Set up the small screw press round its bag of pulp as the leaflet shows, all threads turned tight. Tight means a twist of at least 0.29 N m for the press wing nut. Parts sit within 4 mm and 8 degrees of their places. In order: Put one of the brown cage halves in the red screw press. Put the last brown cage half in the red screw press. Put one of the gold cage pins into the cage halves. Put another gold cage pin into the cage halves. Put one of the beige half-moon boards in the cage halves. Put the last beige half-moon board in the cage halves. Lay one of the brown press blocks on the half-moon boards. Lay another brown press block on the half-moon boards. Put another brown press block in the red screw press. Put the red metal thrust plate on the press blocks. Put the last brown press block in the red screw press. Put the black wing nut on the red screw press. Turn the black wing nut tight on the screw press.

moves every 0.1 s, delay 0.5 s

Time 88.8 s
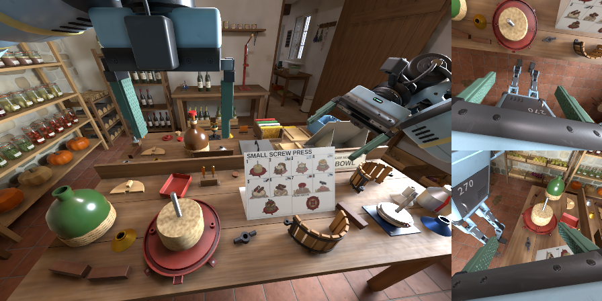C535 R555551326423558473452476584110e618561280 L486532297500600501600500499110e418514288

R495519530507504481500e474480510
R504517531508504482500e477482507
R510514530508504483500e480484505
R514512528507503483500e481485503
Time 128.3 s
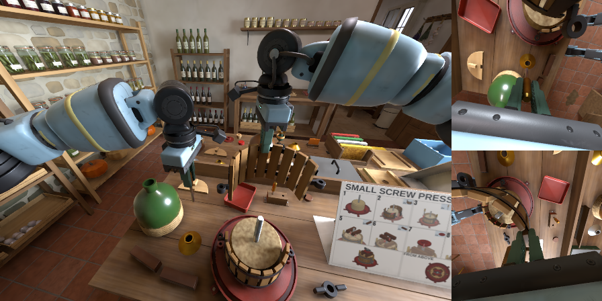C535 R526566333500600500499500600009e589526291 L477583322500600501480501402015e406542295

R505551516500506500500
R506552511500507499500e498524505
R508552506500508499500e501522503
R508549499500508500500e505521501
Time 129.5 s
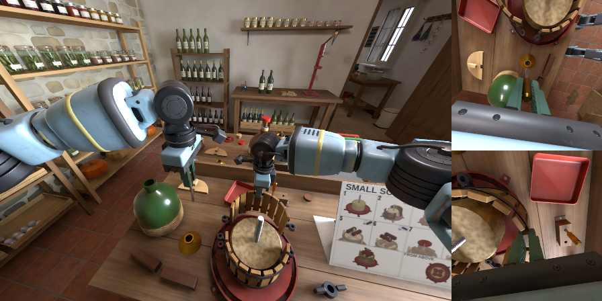C535 R530625341500600500519500598009e591554296 L477582322500600501480501402015e405542294

hold
hold
R498501499
R497503497499500500500
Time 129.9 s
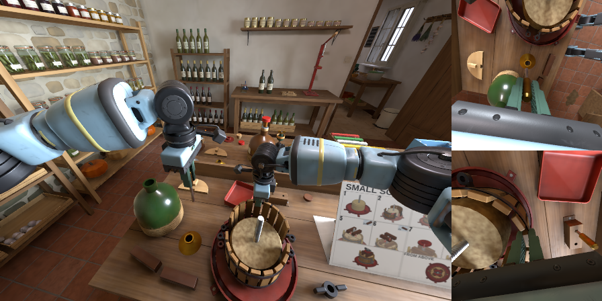C535 R530628338500600500519500598009e593556296 L477582322500600501480501402015e406542294

R497503494
R498501492
R498499489
R497499487
R497499487
R498499488
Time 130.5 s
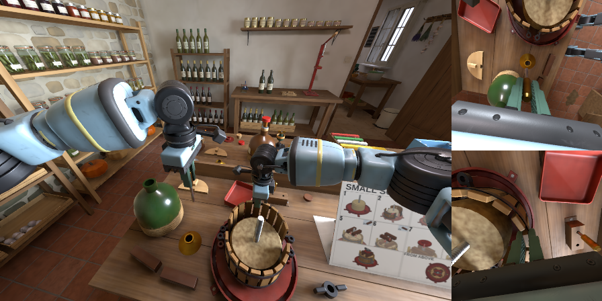C535 R529629337500600500519500598009e592556296 L477583322500600501480501402015e406542294

R499498492
R499498495
hold
hold
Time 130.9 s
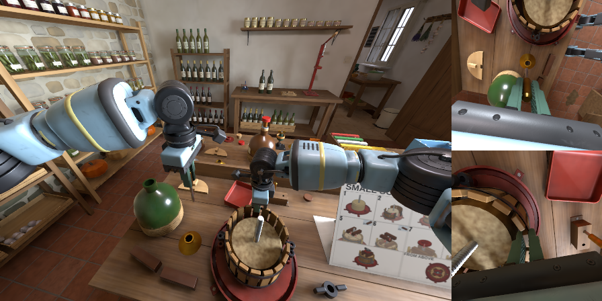C535 R528630332501600500519500598009e593556296 L477582322500600501480501402015e406542295

hold
R499500498
R499501498
R500501498
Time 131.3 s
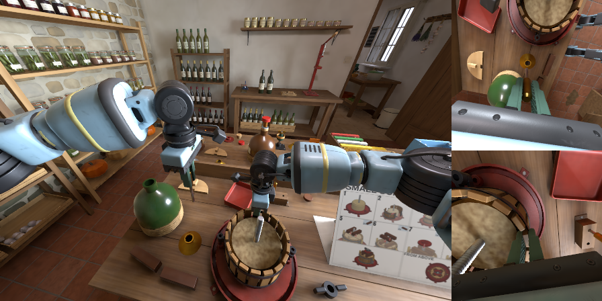C535 R527629329501600500519500598009e594556295 L477582322500600501480501402015e406542294

R500501499
hold
R500501500500500500513
R500501500
hold
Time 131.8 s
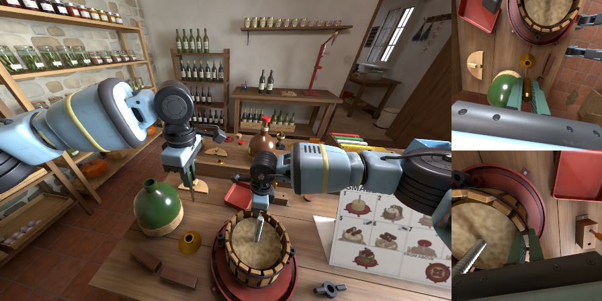C535 R527630329500600500519500598009e594556295 L477582322500600501480501402015e406542294

hold
hold
hold
R500494500
R500486500
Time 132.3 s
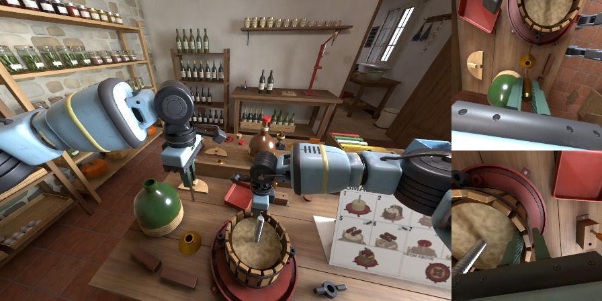C535 R527630329500600500519500598022e594556295 L477583322500600501480501402015e406542295

R502477503500501500500
R505473507500504500516
R511476515500508500500
R516483523500513500500
R521488529501516500500e502493499
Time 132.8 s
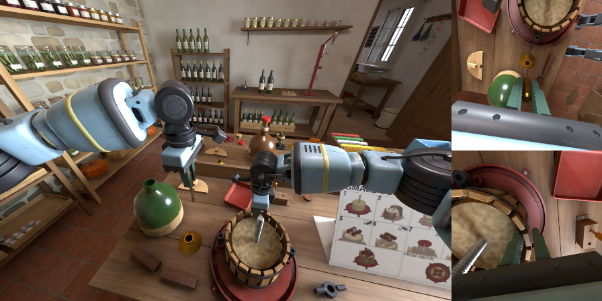C535 R527627329500600500519500598022e595555295 L477582322500600501480501402015e406542294

R523492532501518500500e501495499
R524496533500518500500e499499500
R524498533500518500500
R524503533501518500500
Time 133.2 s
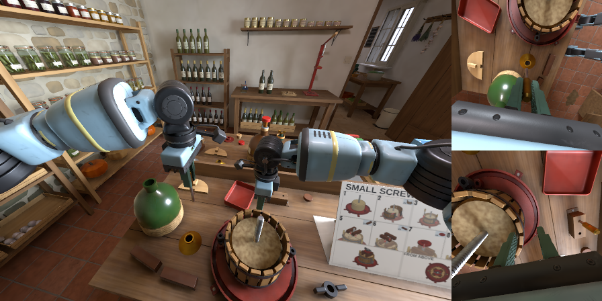C535 R532617335500600500531500595038e596551294 L477582322500600501480501402015e406542295

R523506533501518500500
R523509533501518500500
R522510532501518500500
R519513527501515500500
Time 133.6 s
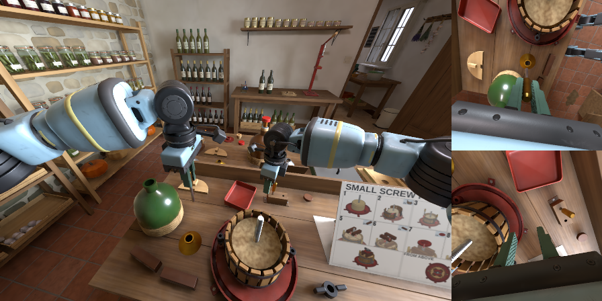C535 R542615349500600499555501584038e596550295 L477583322500600501480501402015e406542295

R514517521501511500500
R508516513501507500500
R504513505
R502507501
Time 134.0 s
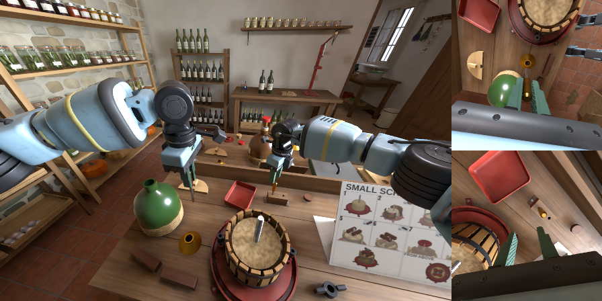C535 R552619363499600500576501565038e590554297 L477582322500600501480501402015e406542294

hold
hold
hold
hold
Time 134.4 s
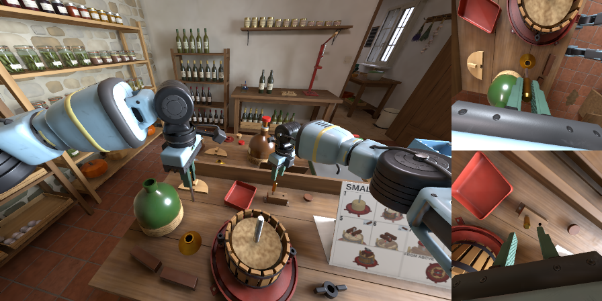C535 R556625369499600500583501556038e586559298 L477582322500600501480501402015e406542294

R499504500500500500496
R499509499
R499516499
R499520499500501500500
R499522499
R499521500
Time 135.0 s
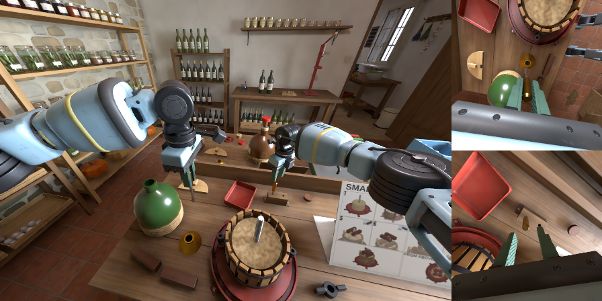C535 R556627369499600500583501556033e585559298 L477582322500600501480501402015e406542295

R500520500
R500518500
R500513500
R500508500
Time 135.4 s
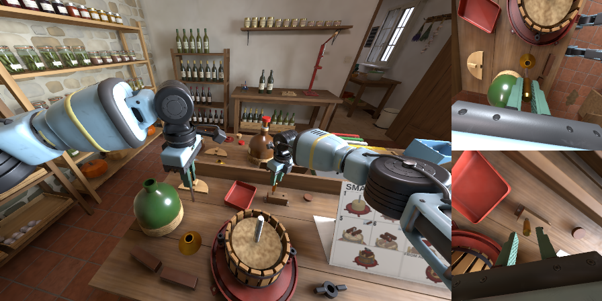C535 R556635369499600500583501555034e584563298 L477582322500600501480501402015e406542294

R500504500
hold
hold
R500500500500500500466
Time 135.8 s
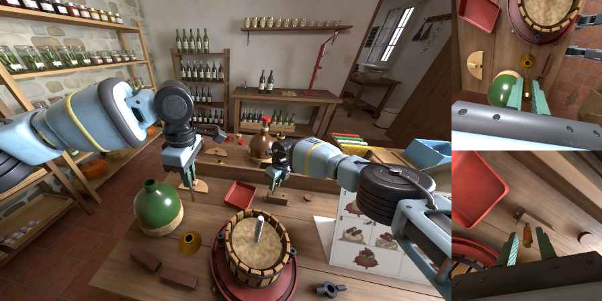C535 R556642369499600500583501555034e582568298 L477582322500600501480501402015e406542294

hold
hold
hold
hold
hold
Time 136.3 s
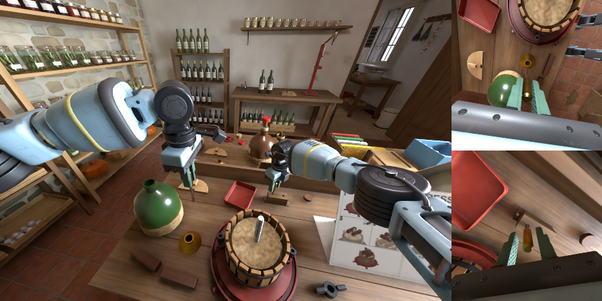C535 R556643369499600500583501555034e582569298 L477582322500600501480501402015e406542294

R500494500
R500487500
R500477500
R500470499
R500462495500498500500
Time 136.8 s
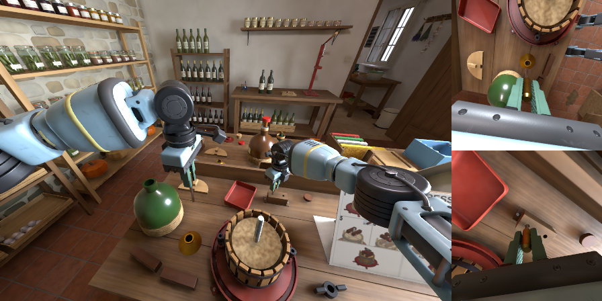C535 R556643369499600500583501555015e582569298 L477582322500600501480501402015e406542295

R500459490500496500500
R500456483499493500500
R500454478499491500500e525470490
R499453475499490500500e524470488
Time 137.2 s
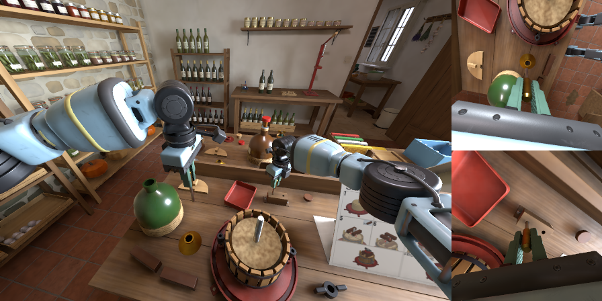C535 R556634369499600500583501555015e585563298 L477582322500600501480501402015e406542294

R499455472499490500500e523474487
R499462468499490500500e524479485
R499473463499490500500e526484483
R499487457499489501500
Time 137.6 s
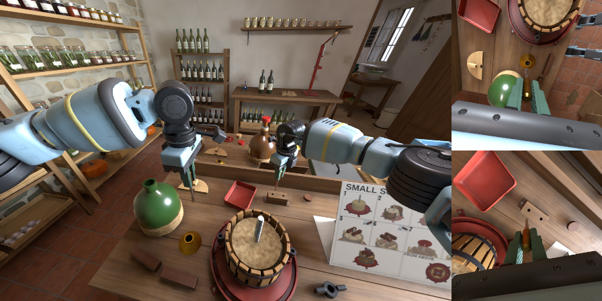C535 R556615362499600501577500563015e595552295 L477582322500600500480501402015e405542294

R499499450499489501500
R499504447499490500500
R499507446499489500500
R499508445499489500500e523501480
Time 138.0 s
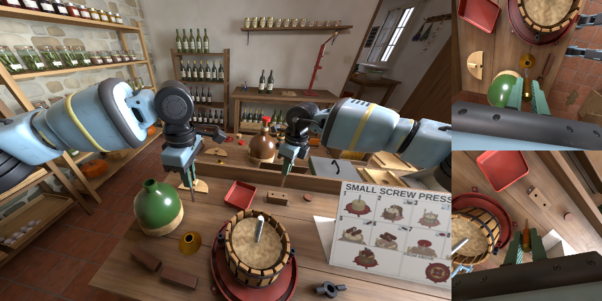C535 R555599348500600501567500574015e605542289 L477582322500600501480501402015e406542294

R498509446499490501500e520501481
R497510450499490501500e518503483
R497514456499491500500e512506489
R494519471499494500500
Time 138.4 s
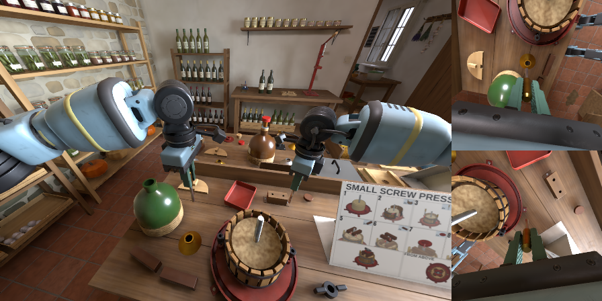C535 R555599326500600501554499584015e618542280 L477582322500600501480501402015e405542294

R492523485499497500500
R492519494
R495514499
R498507500
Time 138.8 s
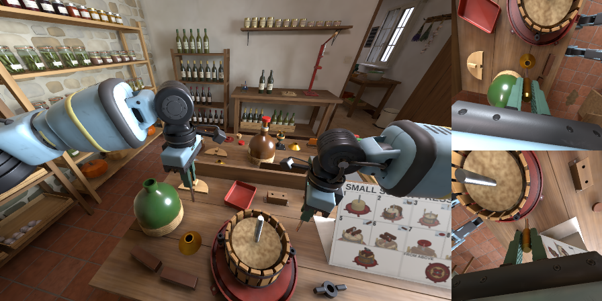C535 R555604305500600501541499591015e625543273 L477582322500600501480501402015e405542295

R499502500
hold
hold
R500500500
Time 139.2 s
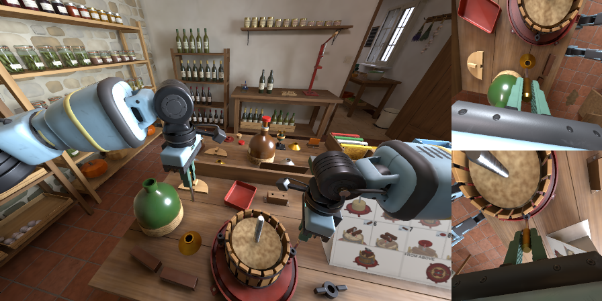C535 R552612301500600500538500592015e624547274 L477582322500600501480501402015e406542294

R501502500
R501504500
R501505499
R501506499
R501506500
R500505500
